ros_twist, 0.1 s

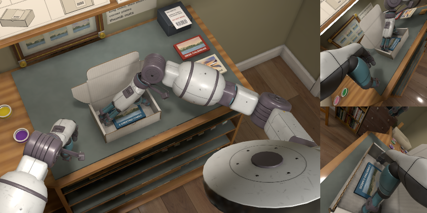R 720 44 858, 10 -1 -99, 0 100 -1, 119, tips 22 -31 142, 29 146 142, 6 148 143. L 601 297 1012, 0 0 -100, -87 50 0, 50, tips 21 -23 153, 30 -93 154, 6 -93 155. Base. Camera -50 345 2261, 45 -26 -85, -46 -89 3

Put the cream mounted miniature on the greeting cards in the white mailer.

right_twist: {linear: {x: -0.021, y: -0.054, z: 0.178}, angular: {x: 0.00, y: 0.00, z: 0.00}}
right_gripper: {position: 0.119}
right_thumb: {thumb_x: 0.000, thumb_y: 0.000, thumb_z: 0.000}
right_index: {index_x: 0.000, index_y: 0.000, index_z: 0.000}
right_middle: {middle_x: 0.000, middle_y: 0.000, middle_z: 0.000}
left_twist: {linear: {x: 0.000, y: 0.000, z: 0.000}, angular: {x: 0.00, y: 0.00, z: 0.00}}
left_gripper: {position: 0.050}
left_thumb: {thumb_x: 0.000, thumb_y: 0.000, thumb_z: 0.000}
left_index: {index_x: 0.000, index_y: 0.000, index_z: 0.000}
left_middle: {middle_x: 0.000, middle_y: 0.000, middle_z: 0.000}
cmd_vel: {linear: {x: 0.000, y: 0.000}, angular: {z: 0.00}}
